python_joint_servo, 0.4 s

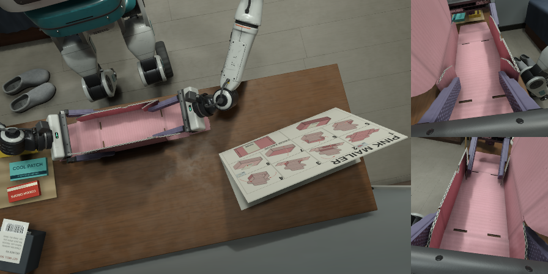R joints 63 51 -84 100 -61 39 -64, 453 -42 21, 6 82 -57, 100 -7 0, 125. L joints 87 49 -120 82 -13 53 -109, 468 118 26, -9 -86 -50, -99 10 0, 77. Torso joints 289. Camera 705 211 997, -15 5 -99, 29 96 0
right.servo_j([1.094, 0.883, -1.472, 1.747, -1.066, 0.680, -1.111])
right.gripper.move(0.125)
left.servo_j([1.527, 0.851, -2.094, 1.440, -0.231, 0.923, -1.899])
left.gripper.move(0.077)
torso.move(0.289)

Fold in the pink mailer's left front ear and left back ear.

right.servo_j([1.108, 0.880, -1.500, 1.743, -1.060, 0.668, -1.115])
right.gripper.move(0.119)
left.servo_j([1.540, 0.859, -2.122, 1.415, -0.206, 0.954, -1.930])
left.gripper.move(0.067)
